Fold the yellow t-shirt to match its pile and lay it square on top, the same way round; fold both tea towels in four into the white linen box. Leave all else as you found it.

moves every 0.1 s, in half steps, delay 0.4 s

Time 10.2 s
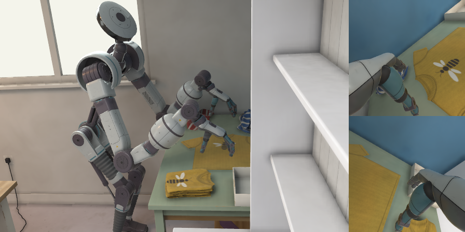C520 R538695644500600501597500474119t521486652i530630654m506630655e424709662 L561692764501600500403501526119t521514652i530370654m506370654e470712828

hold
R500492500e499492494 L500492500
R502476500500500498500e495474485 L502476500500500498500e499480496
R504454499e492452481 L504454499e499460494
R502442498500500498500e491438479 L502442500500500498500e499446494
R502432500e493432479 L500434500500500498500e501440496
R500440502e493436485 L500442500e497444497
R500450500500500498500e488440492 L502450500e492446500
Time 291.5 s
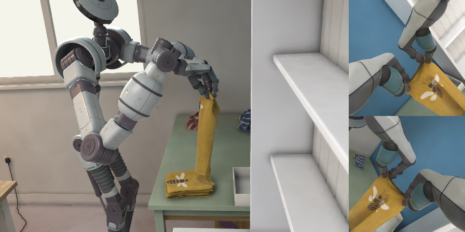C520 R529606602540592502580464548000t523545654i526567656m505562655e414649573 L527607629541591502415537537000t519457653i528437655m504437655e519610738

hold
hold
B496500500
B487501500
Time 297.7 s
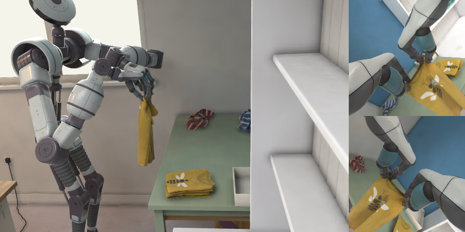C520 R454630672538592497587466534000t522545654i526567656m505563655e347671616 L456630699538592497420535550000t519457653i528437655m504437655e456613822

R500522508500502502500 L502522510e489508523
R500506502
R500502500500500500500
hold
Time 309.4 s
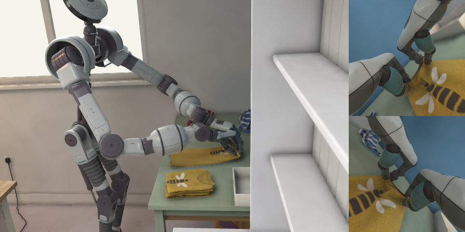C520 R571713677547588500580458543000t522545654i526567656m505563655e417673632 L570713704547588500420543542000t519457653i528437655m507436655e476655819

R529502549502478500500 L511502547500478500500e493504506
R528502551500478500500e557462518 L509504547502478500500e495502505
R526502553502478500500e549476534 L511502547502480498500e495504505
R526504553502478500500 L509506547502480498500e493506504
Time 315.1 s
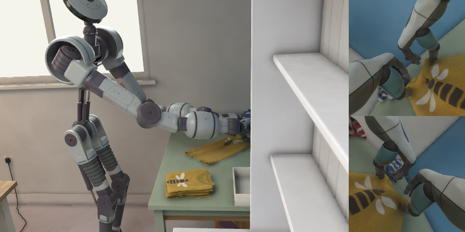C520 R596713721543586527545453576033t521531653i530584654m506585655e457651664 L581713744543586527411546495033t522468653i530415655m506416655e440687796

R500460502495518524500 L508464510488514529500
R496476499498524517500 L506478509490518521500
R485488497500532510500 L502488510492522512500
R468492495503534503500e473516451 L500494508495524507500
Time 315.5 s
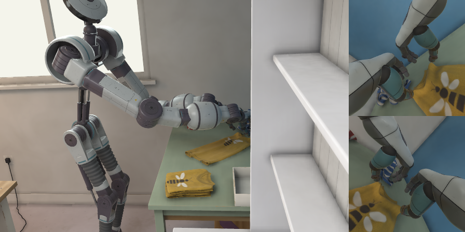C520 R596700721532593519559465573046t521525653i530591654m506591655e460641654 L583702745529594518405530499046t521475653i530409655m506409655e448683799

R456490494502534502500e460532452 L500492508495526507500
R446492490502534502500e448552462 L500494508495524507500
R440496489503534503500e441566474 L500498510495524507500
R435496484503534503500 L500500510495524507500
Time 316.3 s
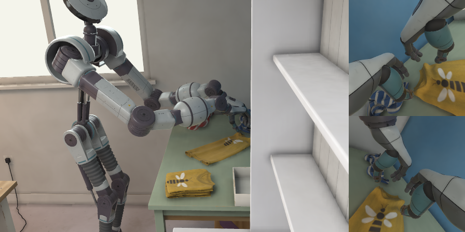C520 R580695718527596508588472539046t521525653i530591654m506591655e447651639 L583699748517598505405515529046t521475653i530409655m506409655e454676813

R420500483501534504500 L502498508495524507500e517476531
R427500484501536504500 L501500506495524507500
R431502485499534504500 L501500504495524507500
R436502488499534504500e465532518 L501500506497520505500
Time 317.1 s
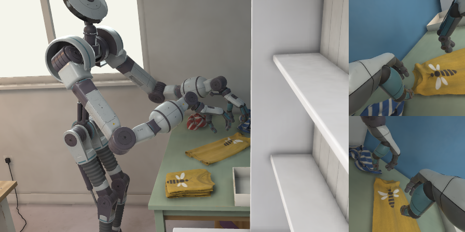C520 R549694711526597499596474491046t521525653i530591654m506591655e423672639 L583698751508600496420509559046t521475653i530409655m506409655e461668824

R443512492499534504500 L502502502501510504500
R443514492499534504500 L500504502502510502500
R443516492499534504500 L500504502502508502500
R445516492499534504500e477522534 L502502502502508502500
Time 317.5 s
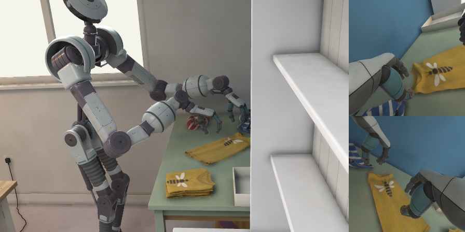C520 R536695708524597493591476467046t521525653i530591654m506591655e416679644 L583698751505600496424506565046t521475653i530409655m506409655e463665824

R445518492499534504500e479520533 L502502502503510503500
R445522494499534504500e477520536 L502506502503510503500
R446522496499534504500e478520538 L502506500503510503500
R450520495499532504500e479516535 L504504499502508502500
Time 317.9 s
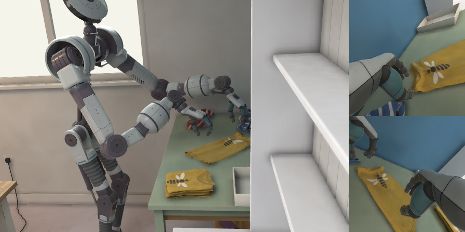C520 R524698706520597489581477446046t521525653i530591654m506591655e410684651 L583699752503600497429504570046t521475653i530409655m506409655e465664824

R456518496499528504500e483514533 L502504500500508502500
R465516498499522504500e486512528 L500504500500506502500
R473514498499518504500e490508521 L500504500500504502500
R485508499
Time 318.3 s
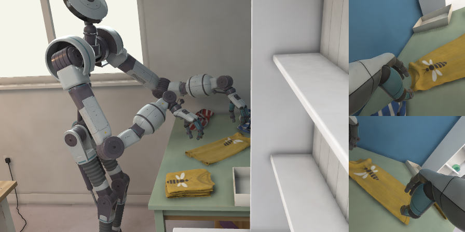C520 R513701704516597485566478428046t521525653i530591654m506591655e404688657 L584700752501600499434501575046t521475653i530409655m506409655e468662823

L502500500
R498502500500500502500
hold
R500502500 L500502498
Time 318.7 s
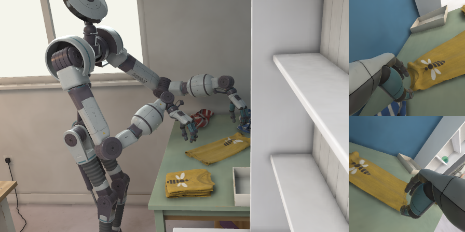C520 R507703704513598483556479420046t521525653i530591654m506591655e402690661 L584700752500600499436500577046t521475653i530409655m506409655e469661823

R504510501505502505500 L495512495502504500500
R508518500510504508500 L488526492502506500500
R510528498513504511500 L486538491500508500500
R510534498515504511500 L488544490500508500500
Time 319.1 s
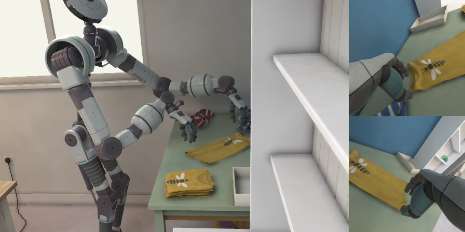C520 R506704704512598483556479420046t521525653i530591654m506591655e402690662 L584701752500600499436500577046t521475653i530409655m506409655e469661823

R508536498514504509500 L490542492500506500500
R506536499510504508500 L493538495500504500500
R502532500507502505500 L495532497500504500500
R502526500507502503500e496502499 L498524498
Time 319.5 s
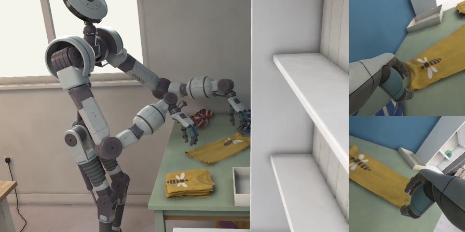C520 R508709704505600492555490417046t521525653i530591654m506591655e402691665 L581708750500600500440500580046t521475653i530409655m506409655e467663822

R500514500 L498514500
hold
L500500500
hold
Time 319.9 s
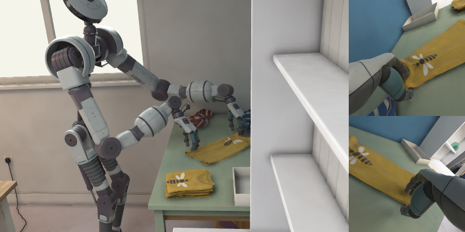C520 R508716704500600498553498415046t521525653i530591654m506591655e400692667 L580715749500600500443500582046t521475653i530409655m506409655e466665820

R500502500
R500504500 L500502500
R500506500 L500506500
R500506500 L500508500
R500506500 L500508500
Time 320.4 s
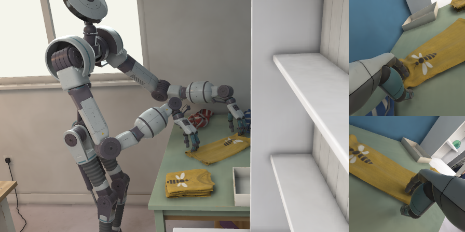C520 R508716704501600499553499415046t521525653i530591654m506591655e400692666 L580715750500600500443500582046t521475653i530409655m506409655e466665820

R500506500 L500506500
R500506500 L500506500
R500506500 L500506500
R500506500 L500506500
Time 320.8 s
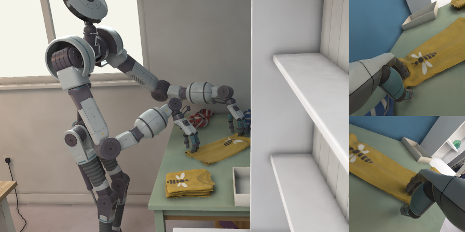C520 R508718704501600499553499415046t521525653i530591654m506591655e400692667 L580717750500600500443500582046t521475653i530409655m506409655e466665820

R500506500 L500508500
R500506500
hold
hold
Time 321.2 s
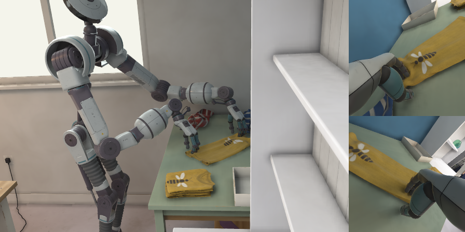C520 R508719704501600499553499415046t521525653i530591654m506591655e399692667 L580718750500600500443500582046t521475653i530409655m506409655e466665820

hold
Rt500504500i500498500m500497500 Lt500495500i500504500m500504500
Rt500506500i500496500m500495500 Lt500493500i500506500m500505500
Lm500505500
Rt500504500i500496500m500495500 Lt500495500i500506500m500505500
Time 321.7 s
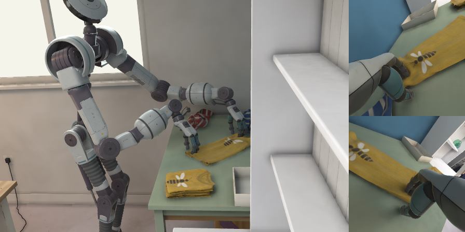C520 R508720704501600499553499415046t521525653i530591654m506591654e399692667 L580718750500600500443500582046t521475653i530409655m506409655e465665820

Rt500504500i500496500m500495500 Lt500495500i500506500m500505500
Ri500496500m500495500 Li500506500m500505500
Rt500504500i500496500m500495500 Lt500496500i500506500m500505500
Rt500504500i500496500m500495500 L500502500t500495500i500506500m500505500
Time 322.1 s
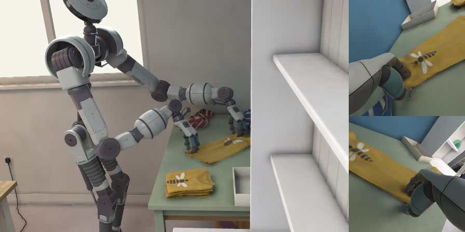C520 R508720704501600499553498415035t521531653i530587654m506586654e399692667 L580718750500600500443500582033t522468653i530415655m506415655e465665820

Rt500504500i500496500m500495500 L500504500i500507500m500505500
Rt500504500i500496500m500495500 Lt499495500i500507500m500505500
Rt500504500i500496500m500495500 L500504500t499495500i500507500m500506500
R500504500t500504500i500496500m500495500 L500506500t500495500i500508499m500506500
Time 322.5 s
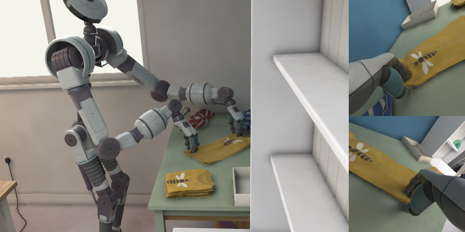C520 R508720704501600499553498415025t521535653i530582654m506580654e399692667 L580718750500600500443500582021t522463654i530422655m506422655e465665820

Rt500504500i500496500m500495500 Lt500494500i500508499m500506500
Rt500504500i500496500m500495500 Lt500494500i500508500m500506500
R500506502t500504500i500496500m499495500 L500506502t500494499i500507499m500506499
Rt500505500i500496500m499495500 L500508502t500492499i500502499m500506499
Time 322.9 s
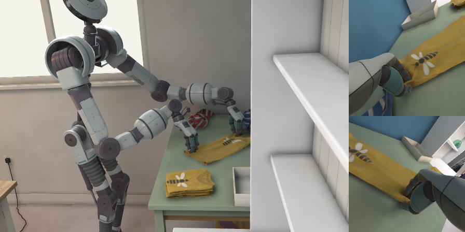C520 R508720704501600499553499415015t522540653i530578654m506574654e399692667 L580718749500600500443500582008t521457654i530430655m506428655e465665820

Rt499505500i500496500m500495500 Lt500496499m500506500
Rt499505500i500496500m500495500 Lt501491498i500507498m500502499
Rt499506500i500495500m500495500 L500506500t502479493i499516495m501506497
Rt500506499i500495500m500501500 Lt503468487i499523491m501509494
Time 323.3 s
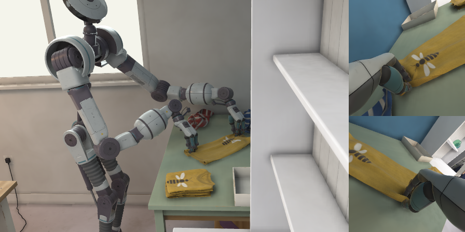C520 R508720704501600499553498415006t522544653i530573654m505569654e399692667 L580718749500600500443500582001t521455654i530433656m506434655e465665819

Rt500507499i500494500 Lt504465485i498524489m501511494
R500504500t500505499i500498500m500499500 L500506502i500524489
Rt501515495i500492496m500494498
R502506500t502526490i499484493m501490496 Li497523490
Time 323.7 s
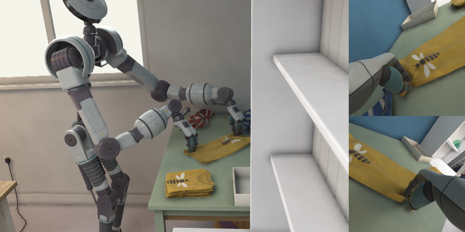C520 R508720704501600499553498415000t522548654i530569655m505565655e399692667 L580718749500600500443500582000t520454654i528435655m506436655e465665819

Rt503534485i499479490m501488494
Rm501489495
hold
hold
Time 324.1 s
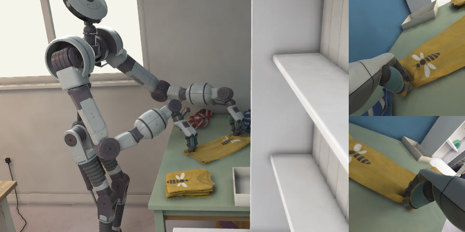C520 R508720704501600499553498415000t522550654i530569655m505565654e399692667 L580719749500600500443500582000t522454654i532436655m506438654e465665820

hold
L500508500
R500506500
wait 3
R502508500
hold
R500506500
hold
hold
Lt503464485
hold
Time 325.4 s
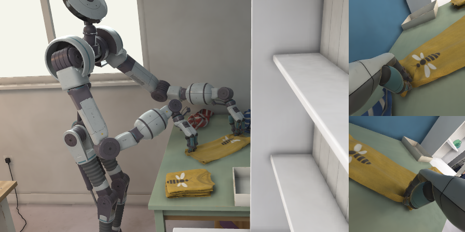C520 R508720704501600499553498415000t521551654i529569655m505563654e399692667 L580719749500600500442500582000t522454655i532436655m506438654e465665819

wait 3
R500486500496498499500 L500488500498500498500
R500464500493496495500 L502468500495500497500
R500442500490492494500 L504446499495498495500
R500432500488492492500e520488481 L506432499493498495500i496523489
R498428500486492491500e526486478 L503430497490498494500
R498428498486492491500e526486478 L505430495490498494500
R501428494488490492500e526486480 L506432490493498495500
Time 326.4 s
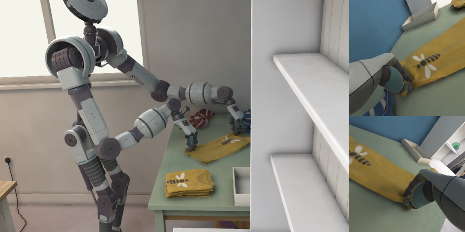C520 R509715704503600495555494417000t521551654i529569655m505563654e400692665 L580714749502600498442503582000t522454654i532436655m506439653e465665822

R506428490490492494500e526484480 L511428487493500495500
R509428486493492495500e530482479 L513430485493500495500
R508430482493494495500e530482477 L514430482493500495500
R509432477492494494500e529482473 L514432480493500495500
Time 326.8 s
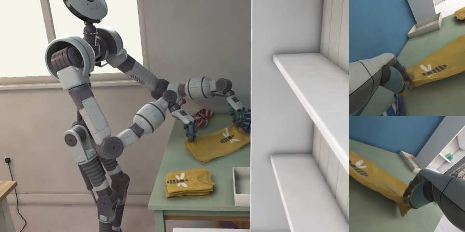C520 R509699704511598486559482421000t521551654i529569655m505563654e406689660 L582699748506599492441510580000t522453654i532435656m506439653e466664824

R513432475492492494500 L514430478493500495500
R513432475492492494500 L514430478493500495500
R512430479492494494500e524484486 L512428479493500495500
R510430481493494495500e520488499 L510430481493500495500
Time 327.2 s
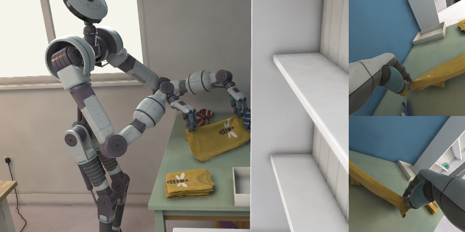C520 R511683700516597481563475426000t521551654i529569655m505563654e412685656 L585684744510599487442516580000t522453654i532435656m506439653e469661823

R511428483493494495500e519492510 L511428483495500497500
R509428484495496495500e517496521 L509428486495500497500
R507428486495498495500e519498531 L509426486495500497500
R507426486e521498536 L508428488495500497500
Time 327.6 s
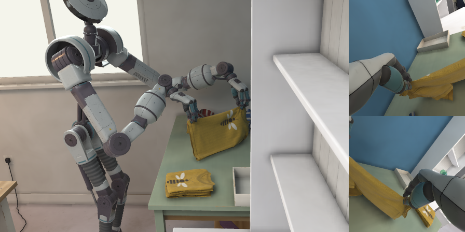C520 R514668695522595477565468431000t521551654i529569655m505563654e417681652 L587668740513597482442523578000t522453654i532435656m506439653e473657821

R508426488495498497500e525494537 L508426488495500497500
R508432488495498497500e524494532 L506432490495500497500
R506442490497498497500e523494528 L505442493
R505452493497498497500e519494522 L505454495498500498500
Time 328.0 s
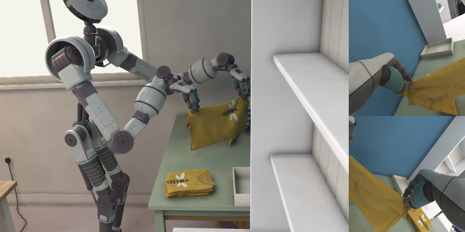C520 R516653692525593474566464434000t521551654i529569655m505563654e421680658 L589653736516596478443527578000t522453654i532435656m506439653e478652819

R503464495e514494517 L503462495
R502482498498500498500 L502482498
R500492500 L502492500500500498500
hold
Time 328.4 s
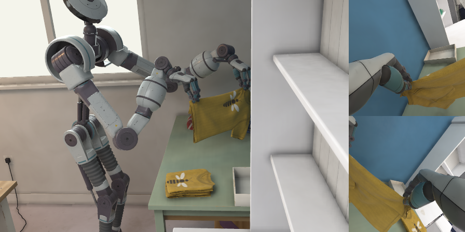C520 R517639689528592473566461436000t521551654i529569655m505563654e426679665 L591639734517596476443530577000t522453654i532435656m506439653e483648817

hold
L500498500
hold
hold
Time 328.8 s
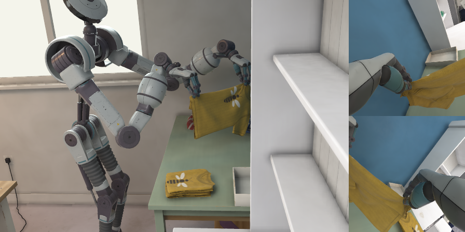C520 R517635689529592472566460437000t521551654i529569655m505563654e427678666 L591635734518595475444531577000t522453654i532435656m506439653e483647817

hold
hold
R504512491502502500500 L505510493
R510524481502506502500 L511522483
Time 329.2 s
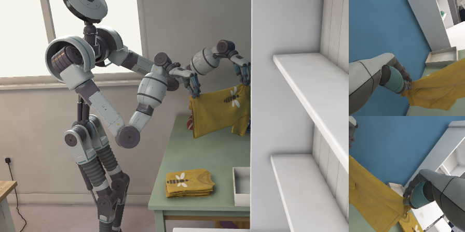C520 R517635689529592472566460437000t521551654i529569655m505563654e427678666 L591635734518595475444531577000t522453654i532435656m506439653e483647817

R515534474503508503500 L516534472
R518536469502506502500 L519536467
R521538467502504502500 L519538465
R521538465 L519538467
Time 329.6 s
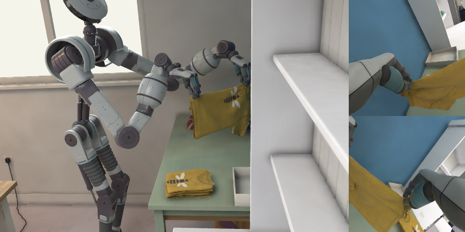C520 R518637687528592472565461435000t521551654i529569655m505563654e426679665 L592637732518595475444531577000t522453654i532435656m506439653e483647816

R519538467 L521538467
R521540465 L521538467
R521538467e478506474 L521540465
R521538465e480506474 L521538465
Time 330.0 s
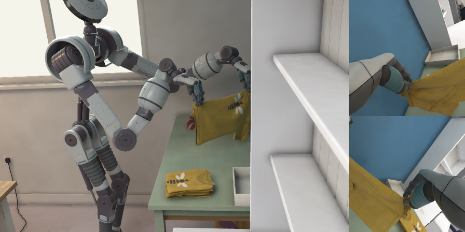C520 R522645680525593473564463432000t521551654i529569655m505563654e422681663 L596645725518595475444530577000t522453654i532435656m506439653e484648810

R521540465e478506476 L521538465
R521540467e479506480 L521540465
R521536467 L521536465
R521538467 L521540465
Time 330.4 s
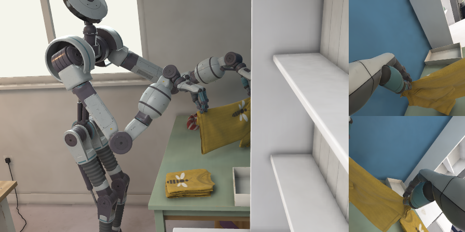C520 R527653673525593473564463432000t521551654i529569655m505563654e417683659 L601653718518595475444530577000t523453654i532435656m506439653e485649803

R521540467 L521542465
R521540467 L521540467
R519540467 L519538467
R519540467 L518540469
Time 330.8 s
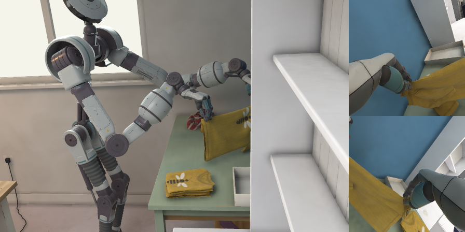C520 R531662666525593473564463432000t521551654i529569655m505563654e414684655 L605662711518595475444530577000t523453654i532435656m506439653e487648796

R518542471e485502481 L518540469
R517544474 L517542474
R515544476 L513538477
R512540479 L513532483
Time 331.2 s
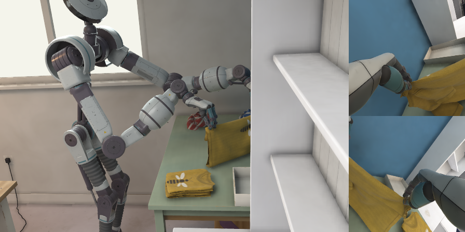C520 R535670659525593473563463432000t521551654i529569655m505563654e410684652 L609670704518595475444530577000t523453654i532435656m506439653e488647788

R507532486 L509524486
R506524490 L504520491
R505512495 L501512496
hold
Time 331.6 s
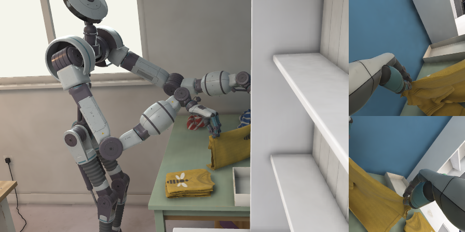C520 R539679653525593473563463432000t521551654i529569655m505563654e408685650 L612678699518595475444530577000t523453654i532435656m506440653e489646782

hold
L500500500498500500500
hold
hold
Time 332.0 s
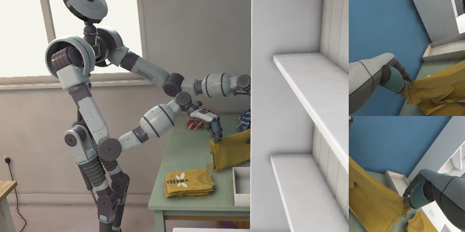C520 R540683652526593473563463432000t521551654i529569655m505563654e407685649 L613681697518595476444530577000t523453654i532435656m506440653e489645780

hold
hold
hold
hold
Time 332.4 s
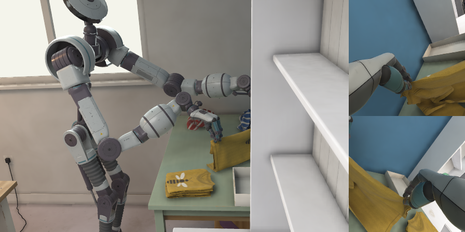C520 R540683652526593473563463432000t521551654i529569655m505563654e407685649 L613681697518595475444531577000t522453654i532435656m506440653e489645780

R498510502500502502500 L498510502
R495522505502506502500 L497522505500502500500
R492530512503508503500e496504511 L494532510500504500500
R491532516503506503500e501498494 L491532514
R488530521e499494478 L488530521
R484534522e491500486 L483534526
R483528526e486506503 L484528528
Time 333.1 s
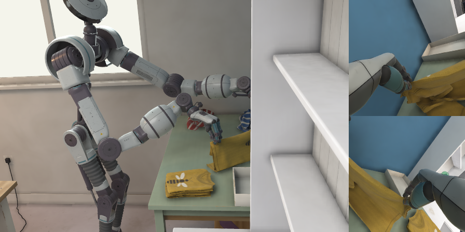C520 R538687653523594474561465429000t521551654i529569655m505563654e406686651 L612685698518595475445531577000t523453654i532435656m506440653e488647780

R484526528e484508512 L484524530
R482530529 L484532528
R483532526 L483532526
R485530526 L485530526
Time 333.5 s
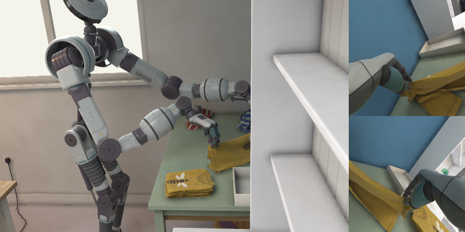C520 R536693658522594474561465429000t521551654i529569655m505563654e405686649 L609691703518595475445531578000t523453654i532435656m506440653e485651785

R483530526 L485528526
R483528526 L483532526
R483526526 L483530526500502500500
R483528526 L483530526
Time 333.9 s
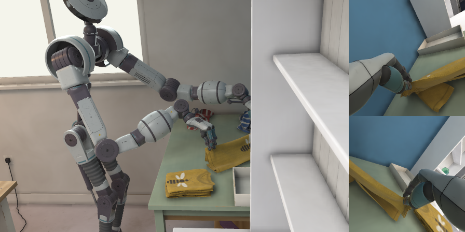C520 R532699664522594474561466429000t521551654i529569655m505563654e401688652 L606697709518595475445531577000t523453654i532435656m506440653e481656789

R483530526e486508511 L483530526
R485528526e488506509 L483530526
R485528526e488506511 L483530526
R485526526 L487524523
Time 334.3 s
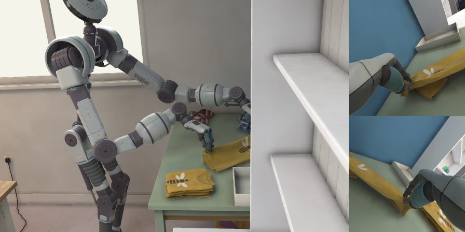C520 R529705669522594474561466429000t521551654i529569655m505563654e397690655 L603704714518595475446531578000t523453654i532435656m506440653e477660793

R484524522 L486526522
R489518517 L490520519
R492514512 L493514514
R495510507 L495508507
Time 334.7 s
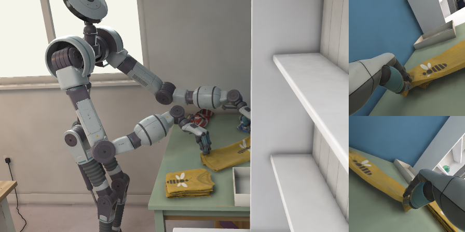C520 R526711675522594474561466429000t521551654i529569655m505563654e395692658 L599710720518595475446531578000t523453654i532435656m506440653e474664797

hold
hold
hold
hold
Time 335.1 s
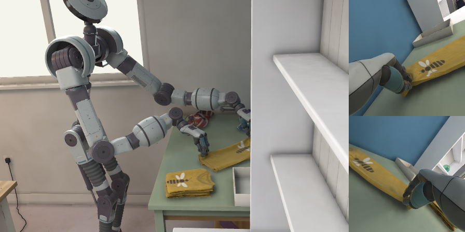C520 R524714677522594474561466429000t521551654i529569655m505563654e393692659 L598713723518595475446531578000t523453654i532435656m506440653e472665799

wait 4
R498504502 L498506502
R497508507500502500500 L497510505
R496510509 L495512507500498500500
R496508509 L497510507
R495508507 L497510507
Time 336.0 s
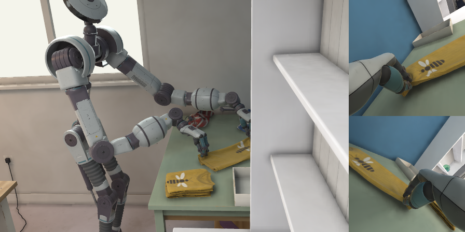C520 R524714677522594474561466429000t521551654i529569655m505563654e393693660 L598713723518595475446531578000t523453654i532435656m506440653e472665799

R497508505502500500500 L497508505
hold
L498502500
hold
